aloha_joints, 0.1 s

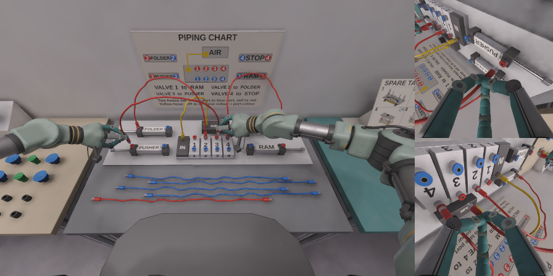R joints 69 39 -92 95 66 -24 17, 604 -52 143, 49 67 -56, 30 48 83, 0, tips 0 -5 143, 8 0 147, -7 0 148. L joints 68 69 -92 92 130 -30 -42, 553 334 136, 51 -56 -65, -50 43 -76, 0, tips 0 4 142, 7 -1 147, -8 -1 147. Torso joints 459. Base. Head 0 50. Camera 103 1 670, 64 0 -77, 0 -100 0
[1.185, 1.208, -1.613, 1.612, 2.271, -0.528, -0.728, 0.00, 0.000, 0.004, 0.142, 0.007, -0.001, 0.147, -0.008, -0.001, 0.147, 1.197, 0.685, -1.609, 1.664, 1.157, -0.416, 0.291, 0.00, 0.000, -0.005, 0.143, 0.008, 0.000, 0.147, -0.007, 0.000, 0.148, 0.459, 0.000, 0.000, 0.000, 0.000, 0.874]

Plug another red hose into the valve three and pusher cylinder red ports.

[1.184, 1.208, -1.613, 1.612, 2.271, -0.528, -0.728, 0.27, 0.000, -0.016, 0.129, -0.030, 0.017, 0.112, 0.028, 0.016, 0.113, 1.229, 0.698, -1.606, 1.696, 1.180, -0.446, 0.313, 0.29, 0.000, 0.015, 0.128, -0.029, -0.017, 0.113, 0.031, -0.018, 0.112, 0.459, 0.000, 0.000, 0.000, -0.001, 0.873]
